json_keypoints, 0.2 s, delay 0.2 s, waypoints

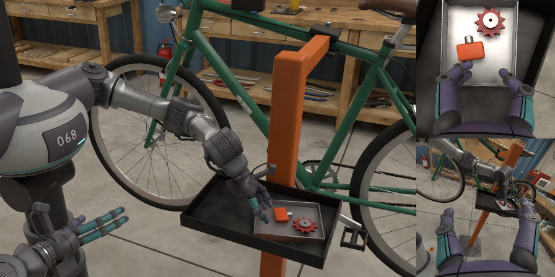R 313 -152 163, 10 99 -7, 90 -6 42, 83, tips 0 -50 96, 8 49 97, -8 49 97. L 493 135 36, 50 17 -85, 27 -96 -3, 35, tips 0 24 96, 8 -22 97, -8 -23 97. Camera 685 -530 560, -39 80 -46, 90 43 -1
{"right": {"points": [300.6, -270.7, 171.0, 265.9, -148.4, 140.9, 359.3, -154.8, 184.3], "thumb": [0.0, -49.8, 96.1], "index": [7.6, 49.0, 96.9], "middle": [-7.6, 49.0, 96.9]}, "left": {"points": [432.7, 114.6, 137.3, 500.4, 108.1, 34.7, 485.6, 161.1, 36.3], "thumb": [0.0, 23.8, 96.3], "index": [7.6, -22.0, 96.9], "middle": [-7.6, -23.2, 96.9]}}

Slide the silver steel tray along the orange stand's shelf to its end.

{"right": {"points": [300.4, -270.7, 171.0, 265.7, -148.4, 140.9, 359.1, -154.8, 184.4]}, "left": {"points": [434.5, 117.8, 132.1, 496.9, 113.9, 27.8, 487.2, 151.8, 28.0], "thumb": [0.0, 16.5, 96.3], "index": [7.6, -13.8, 96.8], "middle": [-7.6, -14.5, 96.8]}}
